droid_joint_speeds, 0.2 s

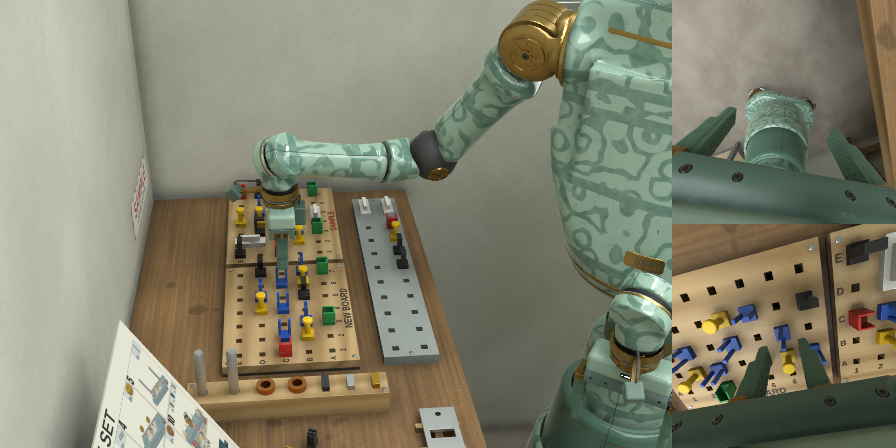R joints -7 31 46 87 73 -126 57, 224 -620 886, 0 0 -100, -80 -60 0, 34. L joints 15 -3 -36 102 66 -149 99, 346 42 899, 0 0 -100, 0 -100 0, 110. Torso joints 440. Base. Camera 1315 165 1774, -73 -45 -52, -52 85 0

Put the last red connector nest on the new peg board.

[-0.36, -0.16, 0.28, 0.42, 0.26, -0.23, 0.11, 0.68, 0.00, 0.00, 0.00, 0.00, 0.00, 0.00, 0.00, 0.00, 0.000, 0.000, 0.000, 0.00]
